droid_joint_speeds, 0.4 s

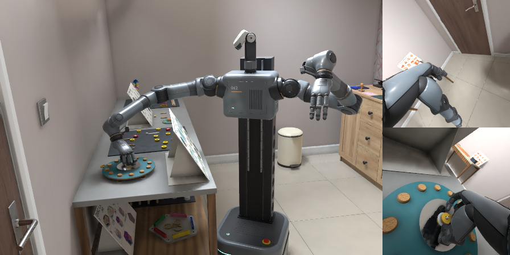R joints 40 78 -47 63 126 -71 -83, 544 -514 37, 0 -1 -100, 44 90 -1, 18, tips 17 22 107, 26 70 109, 6 44 74, -13 40 67. L joints 13 75 24 127 77 -99 33, 477 375 349, 0 0 -100, -100 0 0, 96, tips 17 13 122, 29 -106 123, 6 -107 125, -18 -107 121. Torso joints 618. Base. Camera 1896 460 736, -87 -39 -30, -39 92 -5

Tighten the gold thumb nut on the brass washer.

[-0.07, 0.09, 0.01, 0.13, 0.03, 0.16, 0.18, 0.89, 0.001, 0.014, 0.001, -0.002, -0.013, 0.000, 0.000, 0.000, 0.000, 0.000, 0.000, 0.000, 0.00, 0.00, 0.00, 0.00, 0.00, 0.00, 0.00, 0.00, 0.000, 0.000, 0.000, 0.000, 0.000, 0.000, 0.000, 0.000, 0.000, 0.000, 0.000, 0.000, 0.000, 0.000, 0.000, 0.000]
